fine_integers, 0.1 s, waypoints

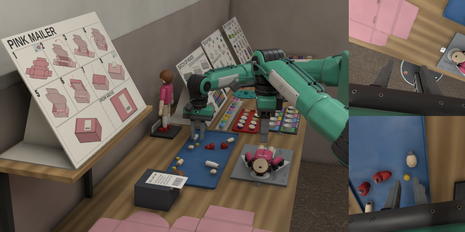R 650 -173 48, 0 0 -100, 99 -16 0, 24. L 436 295 256, -1 0 -100, 1 -100 0, 54. Base. Camera 538 1589 773, 11 -93 -34, -99 -12 1
64973,-17337,4834,23949,20321,-36,2362,43569,29454,25649,31397,177,-82,5357,0,0,0

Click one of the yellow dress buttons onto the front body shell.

64986,-17345,1824,23948,20312,-27,2363,43596,29444,25618,31392,177,-89,5357,6,-33,2
